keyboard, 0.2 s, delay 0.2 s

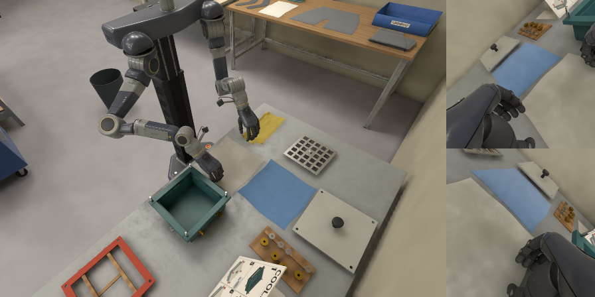R -89 888 603, 0 100 0, 84 0 -54, 35, tips 15 22 124, 21 72 125, 4 72 125, -13 72 121, -27 75 109. L 63 809 766, -5 100 -5, -53 1 85, 42, tips 15 -18 124, 21 -75 126, 4 -75 125, -12 -76 122, -27 -77 110. Base. Camera 916, -4 76 65, 100 5 0

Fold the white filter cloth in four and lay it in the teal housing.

L> a5 f5 i1 q1 l1
